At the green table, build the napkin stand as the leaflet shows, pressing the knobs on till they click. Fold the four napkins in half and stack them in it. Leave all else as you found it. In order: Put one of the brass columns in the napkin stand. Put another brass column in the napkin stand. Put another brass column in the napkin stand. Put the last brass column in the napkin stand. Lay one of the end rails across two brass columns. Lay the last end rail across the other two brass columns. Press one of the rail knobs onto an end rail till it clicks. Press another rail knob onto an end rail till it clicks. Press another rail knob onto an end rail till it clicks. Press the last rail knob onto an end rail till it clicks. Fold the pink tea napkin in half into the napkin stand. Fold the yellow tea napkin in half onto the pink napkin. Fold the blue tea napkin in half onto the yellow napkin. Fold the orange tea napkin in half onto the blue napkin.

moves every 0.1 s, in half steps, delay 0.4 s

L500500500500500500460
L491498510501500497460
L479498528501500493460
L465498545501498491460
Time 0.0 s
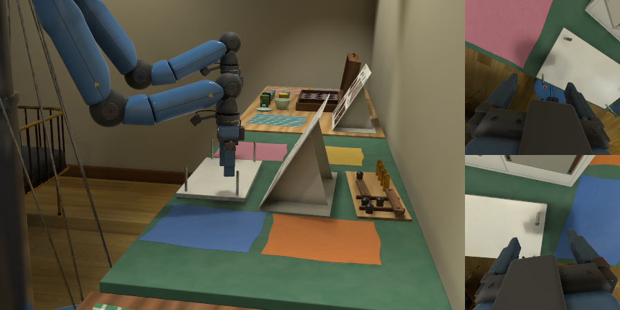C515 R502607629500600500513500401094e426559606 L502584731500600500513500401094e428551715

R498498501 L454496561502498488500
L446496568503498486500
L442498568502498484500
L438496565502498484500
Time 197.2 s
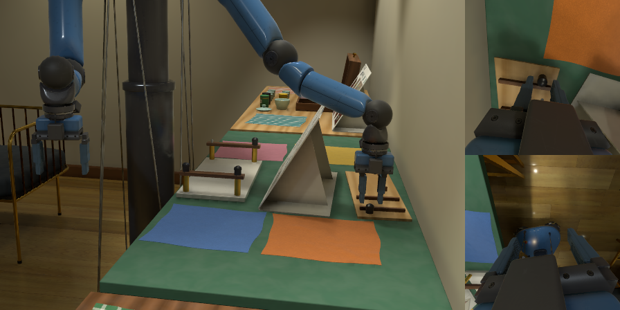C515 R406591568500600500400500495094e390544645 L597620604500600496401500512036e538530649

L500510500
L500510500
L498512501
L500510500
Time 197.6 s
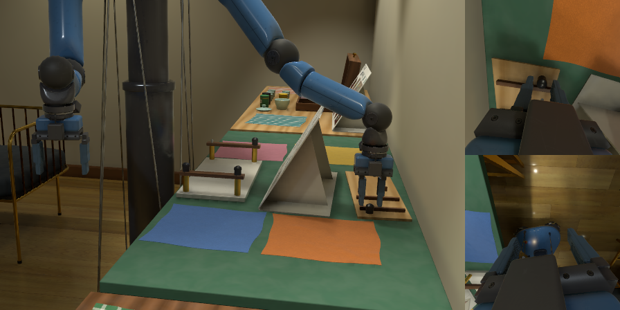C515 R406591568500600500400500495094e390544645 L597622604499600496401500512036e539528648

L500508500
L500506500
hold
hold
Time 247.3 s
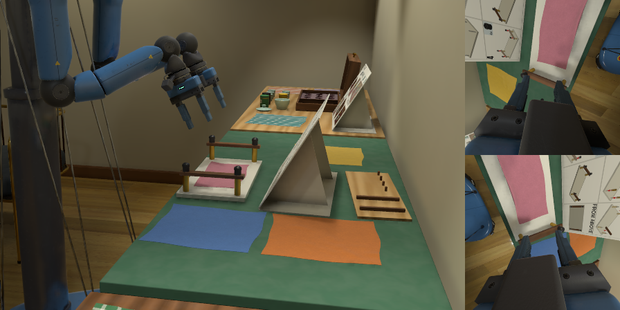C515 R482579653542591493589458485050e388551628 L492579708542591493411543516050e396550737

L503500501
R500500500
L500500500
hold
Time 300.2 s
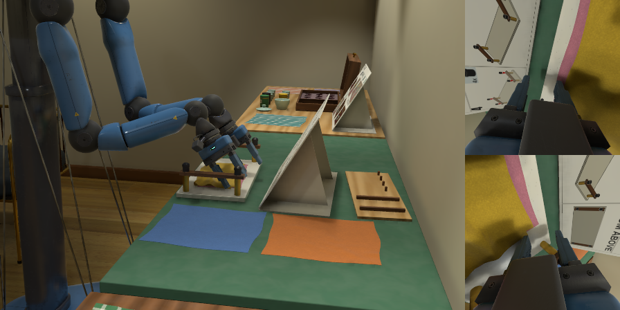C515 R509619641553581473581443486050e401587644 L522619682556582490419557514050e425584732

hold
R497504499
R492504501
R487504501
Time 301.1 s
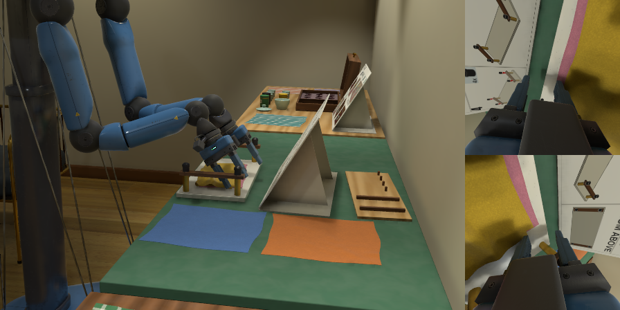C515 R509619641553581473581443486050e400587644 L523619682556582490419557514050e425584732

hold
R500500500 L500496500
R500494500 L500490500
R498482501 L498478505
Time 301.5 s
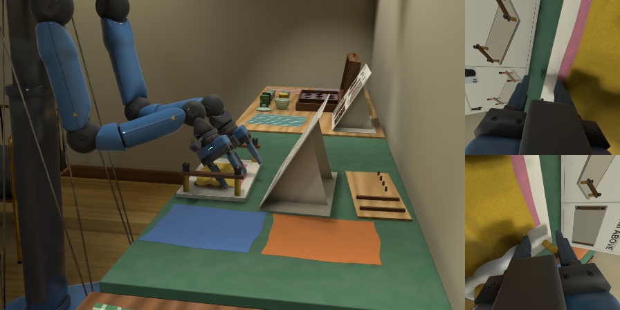C515 R507619642553581473580442486050e399587644 L523619682556582490419557514050e425584732

R495470504 L492464512
R492460508 L484452520
R486452508 L478444529501500502500
R481450510504498505500 L472446536502500506500
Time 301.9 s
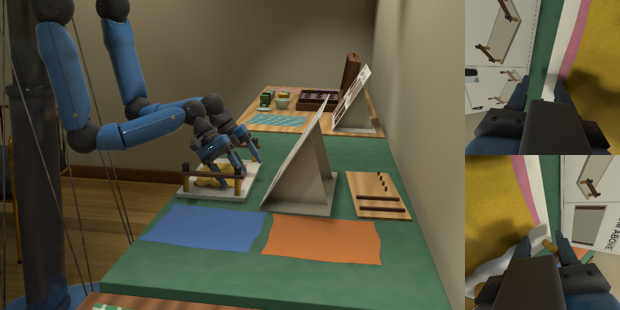C515 R507617642552581473581443486050e399587644 L522617682556582490419557514050e425584732

R478454514509496507500 L467450540502500510500
R474458515512496508500 L463454542502500510500
R468460516510494509500 L460460543502500510500
R463462516510494509500 L457464546502500510500
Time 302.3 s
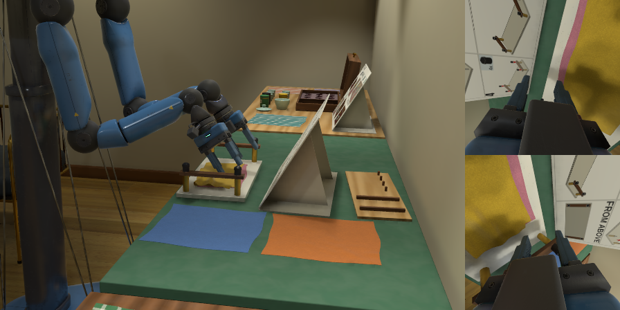C515 R504607644552582475582444486050e400587645 L517606688555583491418556514050e423585734

R461466516510496509500 L455468547503500507500
R461472516509496507500 L457476546503500507500
R465476515508496508500 L461484542501500508500
R472484512507496506500 L468488533
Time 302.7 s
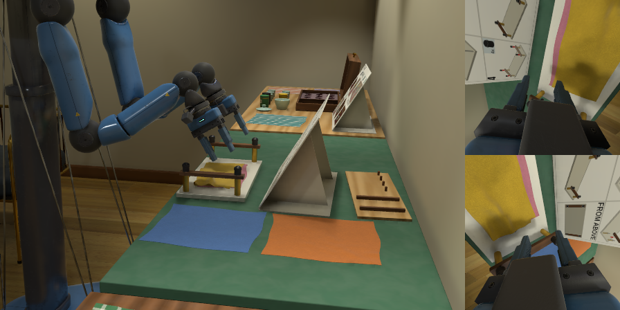C515 R498598647548586484585450485050e401587644 L509596698548587491414549515050e421586737

R482490508 L477494523502500504500
R491496504501500502500 L489498511
R498498501501500502500 L497500503
hold
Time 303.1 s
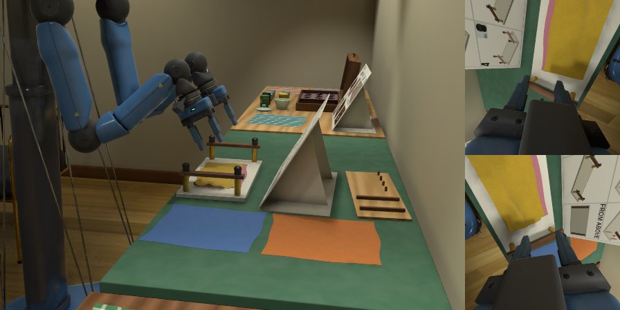C515 R490593651544589491588455484050e400587644 L500592707545589492412545516050e416587740

hold
hold
B500496500
B500488500
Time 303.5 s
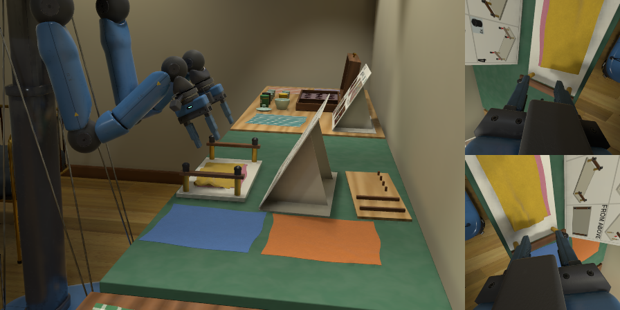C515 R489592651543590492589456484050e400587644 L499592708544590493412544516050e416587741

B499479500
B499472500
R497500493 B499465500
B499458500
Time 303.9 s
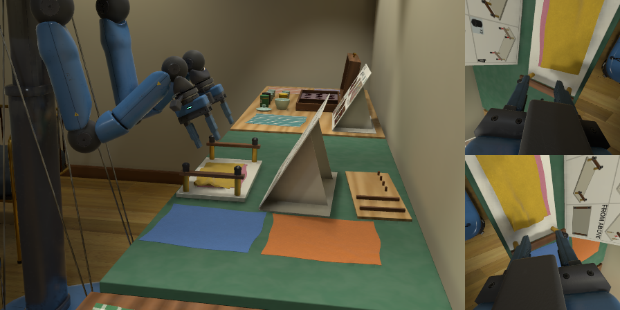C515 R488592650543590491589456484050e400587642 L498592707543590492412544516050e415587739

B498453501
B498449501
B499445501
B499443500
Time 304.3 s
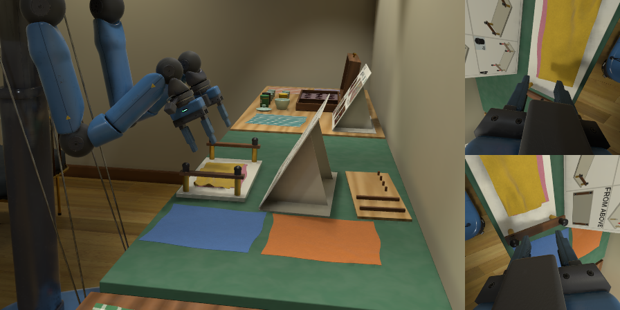C515 R485592634543590492589456484050e397587627 L495592691544590492412544516050e412587724

B498442500
B498442500
B498443501
B498445501
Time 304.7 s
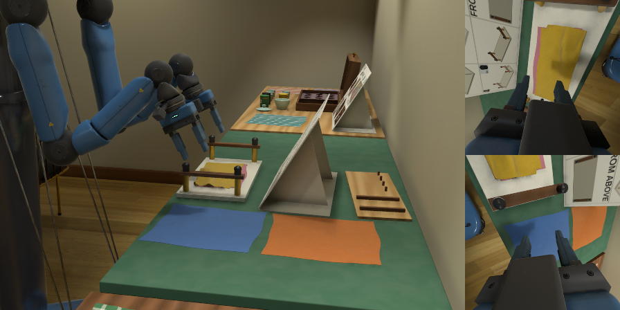C515 R480592611543590492589456484050e392587604 L490592668544590493412544516050e407587700

B499448501
B499453500
B499458500
B499465500
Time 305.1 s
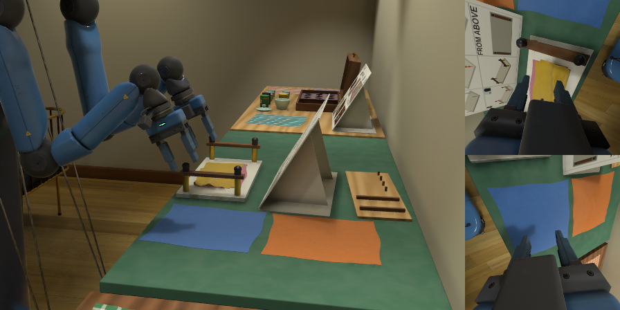C515 R475592586543590492589456485050e387587579 L485592643544590493412544516050e402587675

B499472500
B499479500
B500487500
hold
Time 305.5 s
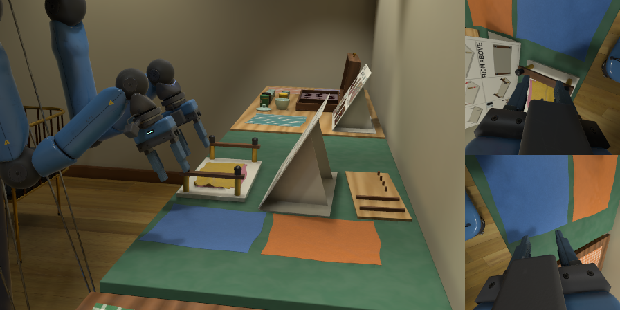C515 R472592566543590492589456484050e383587560 L481592624544590493412544516050e398587657

L502500504
hold
hold
hold
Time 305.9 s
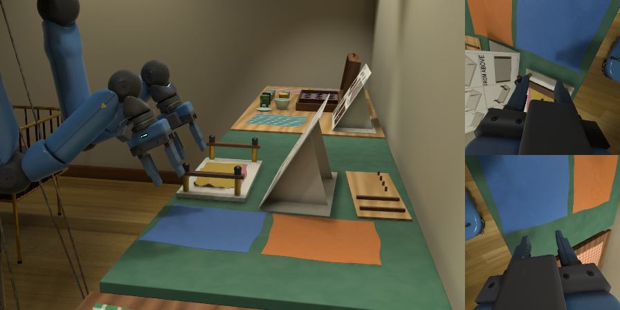C515 R470592560543590492589456484050e382587554 L480592617544590493412544516050e397587650

hold
hold
hold
hold
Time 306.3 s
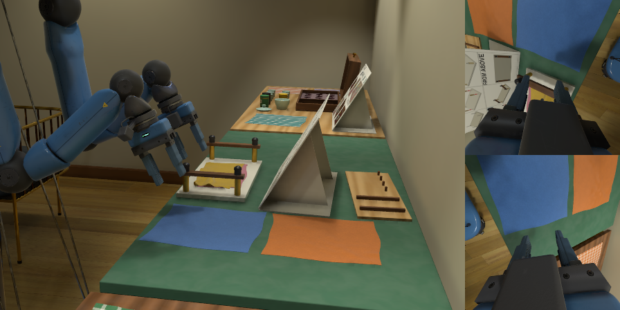C515 R470592561543590492589456485050e382587554 L480592619544590493412544515050e397587651

R506506498502500504500 L506506498500500504500
R510512492503500507500 L512516493499500509500
R516522487503500512500 L519524490501502513500
R519530483503502516500 L524530485503502516500
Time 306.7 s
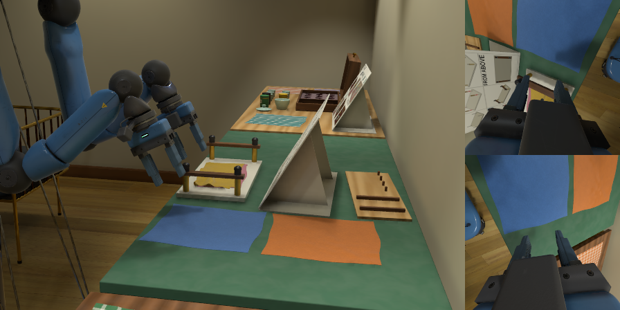C515 R470592561543590492589456485050e382587554 L480592618544590493412544516050e397587650

R522538484503504518500 L529538486504502520500
R523542484504504520500 L531542485504504520500
R522544484505502522500 L529544486504504520500
R521544487505502522500 L527546487505504522500
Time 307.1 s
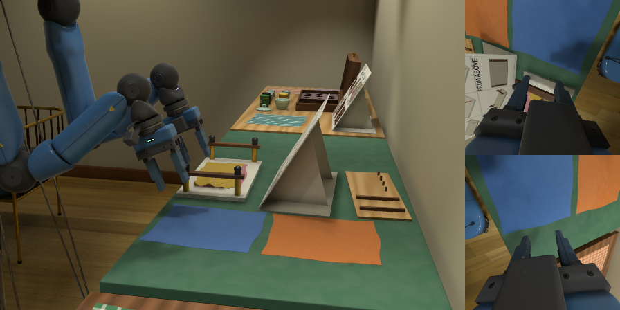C515 R474597558535594494592465483050e387586554 L484597616535593493408536517050e403586648

R518546490503502523500 L525546487505502522500
R518546490503504523500 L523544488505502522500
R516550491504504520500 L519548490504502520500
R514552492504502516500 L517552493503502516500
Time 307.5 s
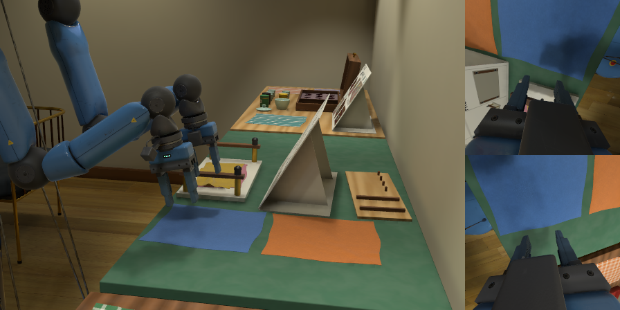C515 R479607555519598497596481480050e395583553 L491607613519598496404519520050e413583644

R510552493502500510500 L513552495502502510500
R507548497502500506500 L507548497500500506500
R504536498 L504538498
R500524500500500500500 L502524499500500500500
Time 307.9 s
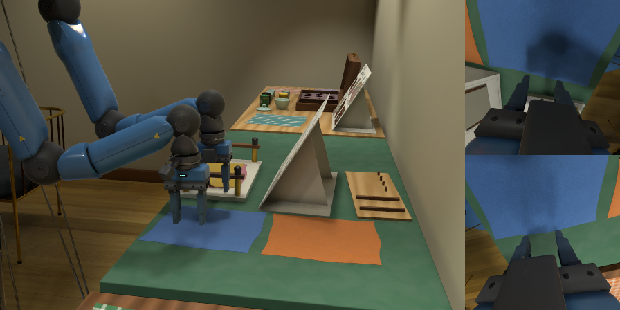C515 R482619553503600499597497478050e403580552 L495619610503600499403503522050e422578641

R498514501 L500512500
hold
hold
hold
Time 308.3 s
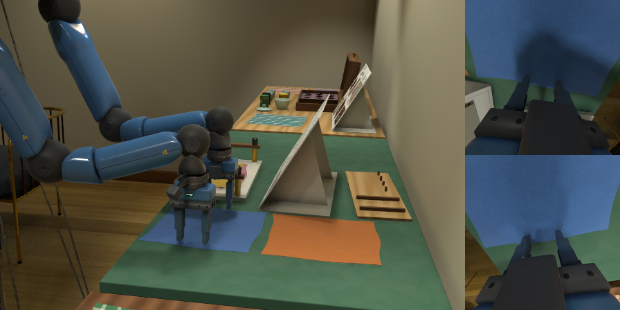C515 R483627552500600500597500478050e404580551 L497627610500600500402500522050e423578641

hold
hold
L500498500
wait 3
R500500500
R500504500 L500502500
R500506500 L500504500
R500508500 L500506500
R500508500 L498506501
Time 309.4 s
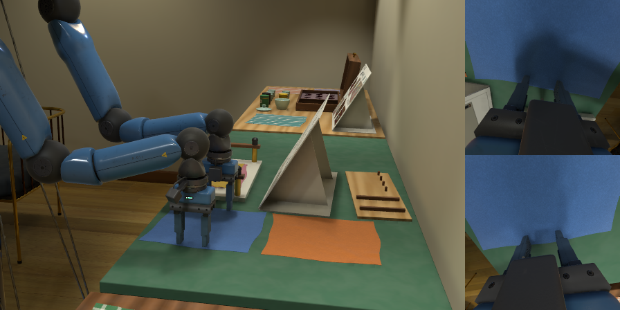C515 R483628553500600500597500478050e404580551 L497628610500600500403500522050e423578641

L500504500
L500506500
hold
R500506500500500500491 L500506500500500500491
